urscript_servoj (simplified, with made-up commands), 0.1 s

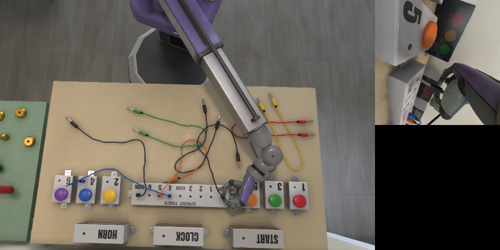R joints -53 85 275 -74 -72 13, 694 506 95, 49 -80 -35, 85 53 0, 0, tips 19 37 104, 20 59 105, 7 33 70, -8 29 63, -17 31 55. Torso joints 528. Base. Camera 718 388 1120, -21 -9 -97, -38 92 0
servoj([-0.9246, 1.4823, 0.275, -1.2999, -1.2496, 0.2222])
rq_move(255)
set_thumb([0.019, 0.037, 0.104])
set_index([0.020, 0.059, 0.105])
set_middle([0.007, 0.033, 0.070])
set_ring([-0.008, 0.029, 0.063])
set_little([-0.017, 0.031, 0.055])
set_torso([0.528])
set_base([0.000, 0.000, 0.0000])

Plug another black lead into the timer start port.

servoj([-0.9280, 1.4713, 0.278, -1.3264, -1.2643, 0.1918])
rq_move(253)
set_thumb([0.019, 0.051, 0.093])
set_index([0.021, 0.045, 0.096])
set_middle([0.007, 0.033, 0.069])
set_ring([-0.008, 0.029, 0.062])
